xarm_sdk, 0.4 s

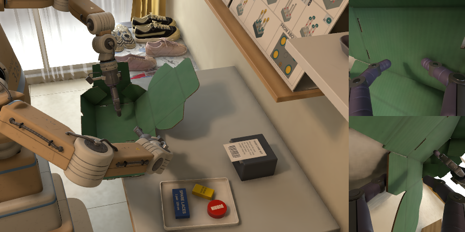R 452 -188 893, 16 86 -48, -59 47 65, 54, tips 0 -35 146, 0 35 147. L 400 -5 883, 2 -46 -89, 12 88 -45, 50, tips 0 32 146, 0 -35 147. Base. Camera 137 -1188 1873, 29 71 -65, 93 -36 2
right.set_servo_cartesian([451.7, -188.3, 893.1, 126.5, 35.6, -167.0])
right.set_gripper_position(361)
right.move_thumb(0.0, -35.1, 146.3)
right.move_index(0.0, 35.0, 146.8)
left.set_servo_cartesian([400.3, -5.1, 882.6, -152.9, 4.1, 174.4])
left.set_gripper_position(339)
left.move_thumb(0.0, 32.3, 145.7)
left.move_index(0.0, -34.6, 146.6)
base.move(0.0, 0.0, 0.0)

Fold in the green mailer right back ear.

right.set_servo_cartesian([450.9, -184.1, 893.1, 126.6, 35.6, -167.2])
right.set_gripper_position(358)
right.move_thumb(0.0, -35.3, 146.3)
right.move_index(0.0, 34.7, 146.7)
left.set_servo_cartesian([398.4, -4.9, 874.0, -152.1, 3.7, 174.5])
left.set_gripper_position(467)
left.move_thumb(0.0, 50.7, 147.7)
left.move_index(0.0, -33.9, 146.5)
